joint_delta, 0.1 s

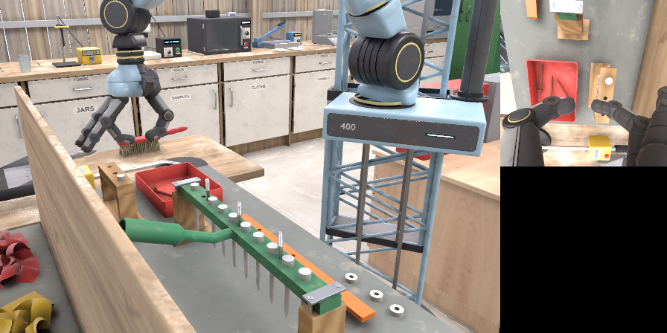R joints 33 30 -30 111 27 47 -44, 409 -488 180, 6 7 -100, 82 -57 1, 25, tips 0 -25 158, 30 124 157, 0 23 160, -30 125 157. Torso joints 524. Camera 1210 144 495, -85 -38 -36, -40 92 -1

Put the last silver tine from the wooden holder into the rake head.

R458537494456481491562500t500500499i500500500m500500500r500500500
